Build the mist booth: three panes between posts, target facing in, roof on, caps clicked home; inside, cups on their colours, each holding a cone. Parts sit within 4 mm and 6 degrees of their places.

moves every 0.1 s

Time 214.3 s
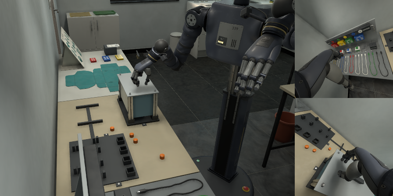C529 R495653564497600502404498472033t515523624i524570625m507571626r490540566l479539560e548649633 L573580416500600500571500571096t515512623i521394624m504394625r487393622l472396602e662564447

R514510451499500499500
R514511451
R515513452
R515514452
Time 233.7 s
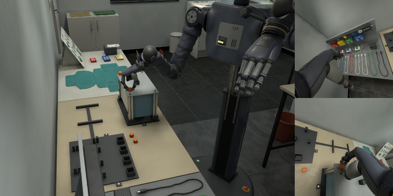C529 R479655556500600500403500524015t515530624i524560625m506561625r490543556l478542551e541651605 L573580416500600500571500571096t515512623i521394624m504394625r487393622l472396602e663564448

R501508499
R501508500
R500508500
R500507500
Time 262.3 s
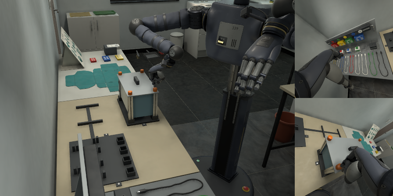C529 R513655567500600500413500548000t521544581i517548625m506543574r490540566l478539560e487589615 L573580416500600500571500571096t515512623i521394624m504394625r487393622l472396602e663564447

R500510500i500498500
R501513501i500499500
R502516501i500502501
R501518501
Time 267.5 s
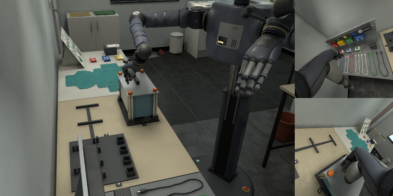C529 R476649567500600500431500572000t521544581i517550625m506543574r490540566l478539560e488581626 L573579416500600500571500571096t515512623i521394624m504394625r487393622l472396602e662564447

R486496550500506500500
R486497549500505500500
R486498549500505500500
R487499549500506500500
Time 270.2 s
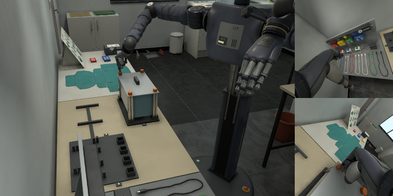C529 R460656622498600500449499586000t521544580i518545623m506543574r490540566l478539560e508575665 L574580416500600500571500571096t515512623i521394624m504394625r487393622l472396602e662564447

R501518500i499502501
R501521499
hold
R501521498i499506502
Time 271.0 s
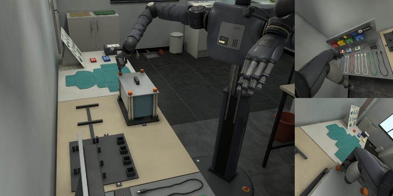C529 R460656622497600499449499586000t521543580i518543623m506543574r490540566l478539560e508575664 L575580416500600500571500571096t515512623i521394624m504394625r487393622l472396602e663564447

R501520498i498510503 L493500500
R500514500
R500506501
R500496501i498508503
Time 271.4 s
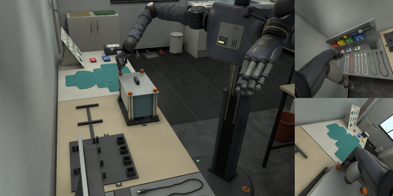C529 R461656621499600500448500586000t521544581i517546624m506543574r490540566l478539560e508575665 L573580416500600500571500571096t515512623i521394624m504394625r487393622l472396602e663564448

R502486502i498509503
R515480504i499506502
R531481507i500498499e519496518
R543486511i501495499e524497522
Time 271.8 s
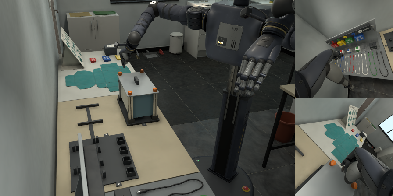C529 R469649624500600500448500586000t521544581i517551625m506543574r490540566l478539560e513574669 L573580416500600500571500571096t515512623i521394624m504394625r487393622l472396602e662565447

R549493514i501495499e528496523
R549500514
R546505513
R536508509
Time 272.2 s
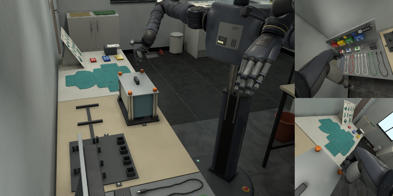C529 R490649630500600500448500586000t521544580i518547624m506543574r490540566l478539560e525571678 L573579416500600500571500571096t515512623i521394624m504394625r487393622l472396602e662564447

R523510505
R511508503
R503504501
hold
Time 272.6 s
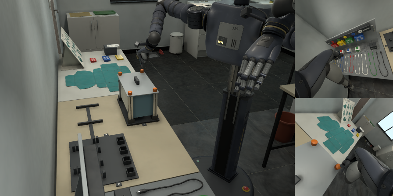C529 R494652631500600500448500586000t521544580i518547624m506543574r490540566l478539560e527570679 L573580416500600500571500571096t515512623i521394624m504394625r487393622l472396602e662564447

R499501500
hold
hold
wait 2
R500506501
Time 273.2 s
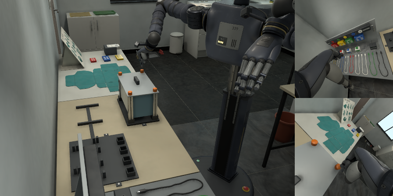C529 R494652631500600500448500586000t521544580i518547624m506543574r490540566l478539560e527570679 L573580416500600500571500571096t515512623i521394624m504394625r487393622l472396602e662564447

R500511502
R500512502
R500510500
R500510500
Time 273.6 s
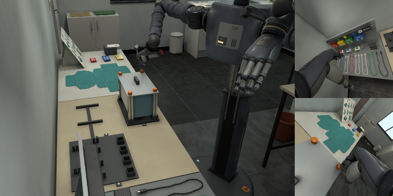C529 R494656632500600500448500586000t521544580i518545624m506543574r490540566l478539560e525570678 L573579416500600500571500571096t515512623i521394624m504394625r487393622l472396602e662564447

R500512500
R501515500i499502501
R500518500
R500519500
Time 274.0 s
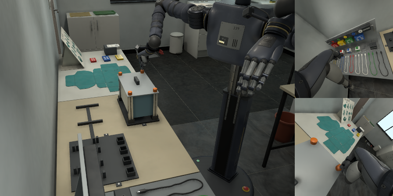C529 R494656632497600500449498586000t521543580i518541622m506543574r490540566l478539560e524570677 L574580416500600500571500571096t515512623i521394624m504394625r487393622l472396602e662564447

Ri499507503
Ri498510504
hold
hold
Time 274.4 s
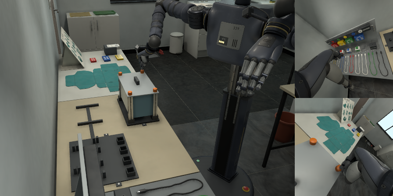C529 R494657632497600500449499586000t521543580i519540621m506543574r490540566l478539560e524570678 L574580416500600500571500571096t515512623i521394624m504394625r487393622l472396602e662564447

Ri498511504
R500517498i498513504
R500512498i497514505
R500506498i497514505 L495500501
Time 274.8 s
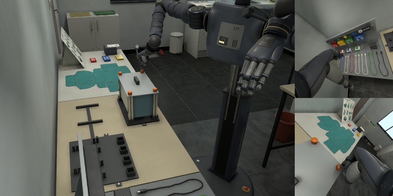C529 R494656631498600499449500586000t521543581i518544623m506543574r490540566l478539560e524570678 L574580416500600500571500571096t515512623i521394624m504394625r487393622l472396602e662564447

R499498500i498513504
R499488501i497514504e508500505
R500474501i498512503e514499507
R502464500i501495499e518499509
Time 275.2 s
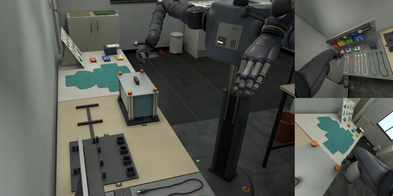C529 R494648632500600500448500586000t521544581i515560627m506543574r490540566l478539560e528570680 L573580416500600500571500571096t515512623i521394624m504394625r487393622l472396602e662564447

R502460500i501492498
R500462499i501493498
R498472500i501494498
R497483500
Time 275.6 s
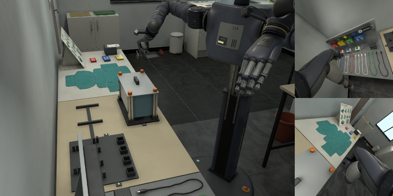C529 R494634631500600500448500586000t521544581i517549625m506543574r490540566l478539560e534570683 L573580416500600500571500571096t515512623i521394624m504394625r487393622l472396602e662564447

R498492501
hold
hold
hold
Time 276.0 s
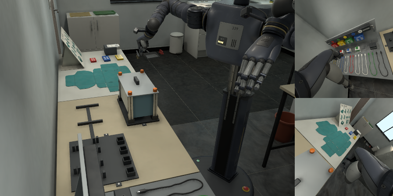C529 R494633632500600500448500586000t521544581i517548624m506543574r490540566l478539560e535570683 L573580416500600500571500571096t515512623i521394624m504394625r487393622l472396602e662564447

hold
hold
Rt500500502i500503501m500500501
Rt499498517i499517504m499501510r500499505l500500501
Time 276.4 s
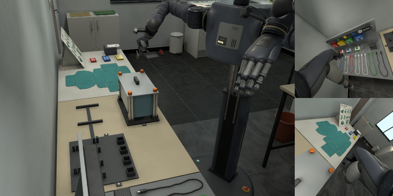C529 R493633632500600500448500586000t521544582i517549625m506543575r490540566l478539560e535570683 L573580416500600500571500571096t515512623i521394624m504394625r487393622l472396602e662564447

Rt497481538i500534505m498513534r499502526l501497514
Rt495458540i501544501m498543547r498528550l499510539
Rt495448525i504539497m499557538r498556549l494542547
Rt497461506i504523496m500550516r499556528l493563529
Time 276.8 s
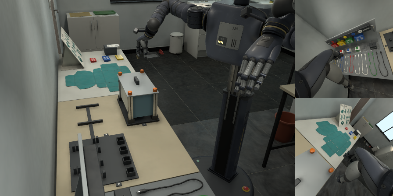C529 R493633632500600500448500586079t515500625i519598627m504590626r488577622l475561607e535570683 L573580416500600500571500571096t515512623i521394624m504394625r487393622l472396602e662564447

Rt499482499i503513497m500525502r500537506l496554504
Rt500494498m500510499r500515499
Rr500510499l500511495
Rr499507499l500504498
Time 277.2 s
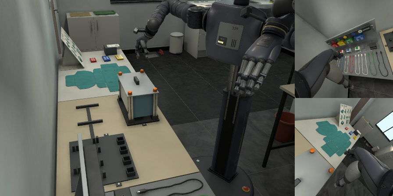C529 R493633632500600500448500586096t515489623i521606624m504606625r488604622l472603603e535570683 L573580416500600500571500571096t515512623i521394624m504394625r487393622l472396602e662564447

Rl500502499
Rt500499500
hold
hold
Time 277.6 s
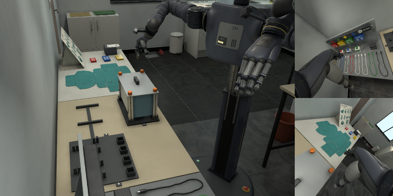C529 R493633632500600500448500586096t515487623i521606624m504606625r487606622l472604602e535570683 L573580416500600500571500571096t515512623i521394624m504394625r487393622l472396602e662564447

hold
hold
hold
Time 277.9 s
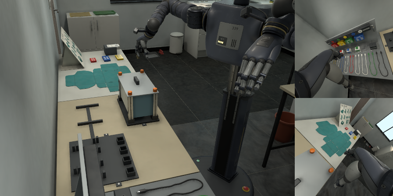C529 R493633632500600500448500586096t515488623i521606624m504606625r487606622l472604602e535570683 L573580416500600500571500571096t515512623i521394624m504394625r487393622l472396602e662564447

hold
hold
hold
hold
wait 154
done
